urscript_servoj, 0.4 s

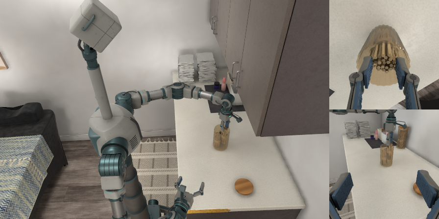R joints -1 27 28 125 -71 80 -50, 381 -249 312, 40 91 -7, 91 -40 8, 96. L joints 85 26 -82 58 -97 91 -17, 634 216 188, 1 0 -100, -74 -67 0, 37. Torso joints 536. Base. Camera 316 -912 1299, -4 77 -64, 100 -1 -7
servoj([-0.0096, 0.4779, 0.4966, 2.1889, -1.2391, 1.3980, -0.8643]) # right
rq_move(0) # right
servoj([1.4763, 0.4546, -1.4357, 1.0067, -1.6942, 1.5933, -0.2924]) # left
rq_move(156) # left
set_torso([0.536])
set_base([0.000, 0.000, 0.0000])

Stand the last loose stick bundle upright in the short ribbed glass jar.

servoj([-0.0099, 0.4778, 0.4971, 2.1882, -1.2381, 1.3985, -0.8652]) # right
servoj([1.4245, 0.4393, -1.4532, 0.9753, -1.7175, 1.5352, -0.3067]) # left
rq_move(192) # left
set_base([0.000, 0.000, -0.0001])
